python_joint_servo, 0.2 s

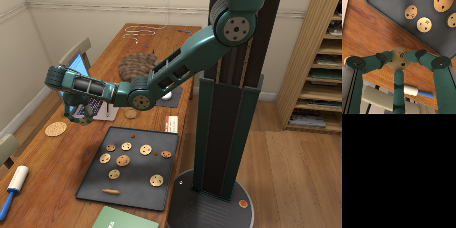R joints 69 42 69 -43 -108 -100, 197 -502 191, 0 -3 -100, 96 28 0, 31, tips 0 -21 153, 19 11 153, -24 14 152. Torso joints 707. Base. Camera 711 90 827, -69 -29 -67, -37 93 -2
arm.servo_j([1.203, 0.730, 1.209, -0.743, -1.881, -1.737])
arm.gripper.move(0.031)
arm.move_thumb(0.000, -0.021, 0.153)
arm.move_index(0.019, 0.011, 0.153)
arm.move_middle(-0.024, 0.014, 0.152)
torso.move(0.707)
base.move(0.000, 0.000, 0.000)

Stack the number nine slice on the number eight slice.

arm.servo_j([1.303, 0.682, 1.360, -0.756, -1.895, -1.867])
arm.gripper.move(0.016)
arm.move_thumb(0.000, -0.011, 0.149)
arm.move_index(0.008, 0.005, 0.147)
arm.move_middle(-0.013, 0.008, 0.148)
